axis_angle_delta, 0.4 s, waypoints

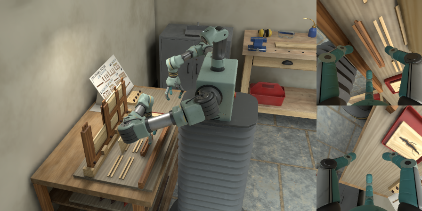R 325 -351 976, 0 0 -100, 100 1 0, 72, tips 0 -44 147, 38 22 146, -38 22 147. L 385 39 919, 0 0 -100, 100 0 0, 85, tips 0 50 146, 44 -25 146, -44 -25 146. Base. Camera -71 1362 2012, 24 -81 -53, -96 -27 -3

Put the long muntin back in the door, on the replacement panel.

right position: 0.0 0.0 0.0; rotation: -0.91 0.35 -0.24 0.1; gripper: 7.1; thumb: 0.0 0.0 0.1; index: 0.0 0.0 0.0; middle: 0.0 -0.1 0.0
left position: 1.5 -0.1 -5.4; rotation: -0.41 -0.91 -0.10 0.2; gripper: 8.4; thumb: 0.0 0.0 0.0; index: 0.0 0.0 0.0; middle: 0.0 0.0 0.0
base: 0.0 0.0 0.0
